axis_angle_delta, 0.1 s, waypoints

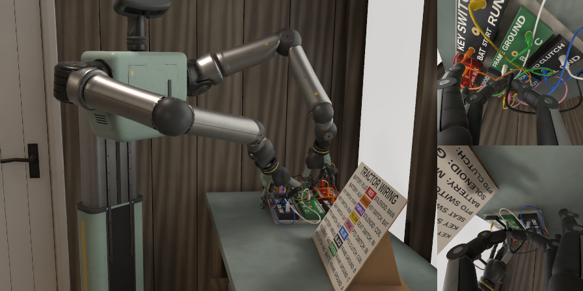R 442 301 148, 0 64 -77, -91 -32 -27, 5, tips 0 -15 128, 23 82 143, 0 8 131, -23 82 143. L 380 554 134, -33 24 -91, -37 -92 -11, 4, tips 0 10 144, 23 -78 145, 0 -11 147, -23 -78 145. Base. Camera 1290 -961 606, -66 73 -19, 74 68 1

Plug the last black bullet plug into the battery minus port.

right position: 0.0 0.0 0.0; rotation: -0.64 -0.28 0.72 0.2; gripper: 0.0; thumb: 0.0 0.4 -0.2; index: 0.0 0.0 0.0; middle: 0.0 -0.4 -0.2; ring: 0.0 0.0 0.1
left position: 0.0 -0.2 0.7; rotation: -0.02 -0.26 0.96 16.8; gripper: 0.0; thumb: 0.0 -2.7 -1.7; index: 0.0 0.0 0.0; middle: 0.0 4.2 -3.0; ring: 0.0 0.0 0.0
base: 0.0 0.0 -0.1
